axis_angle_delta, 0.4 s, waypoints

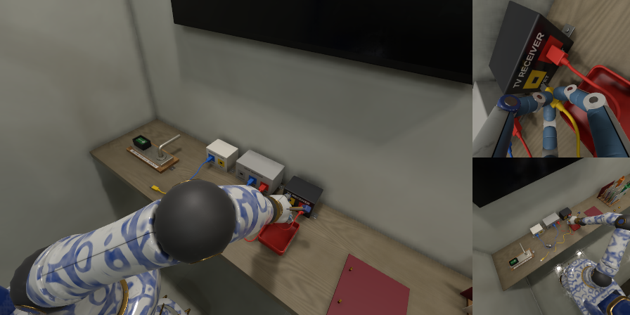R 624 -201 57, 71 0 -70, -70 -1 -71, 6, tips 0 -6 143, 13 4 145, -13 5 145. Base. Camera 127 -352 705, 61 46 -65, 62 -79 2

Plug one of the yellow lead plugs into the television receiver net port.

position: 0.3 0.0 -0.3; rotation: -0.10 -0.12 0.99 0.5; gripper: 1.0; thumb: 0.0 0.1 0.0; index: -3.0 -0.6 -2.0; middle: 3.0 -0.6 -2.0
base: 0.0 0.0 0.0
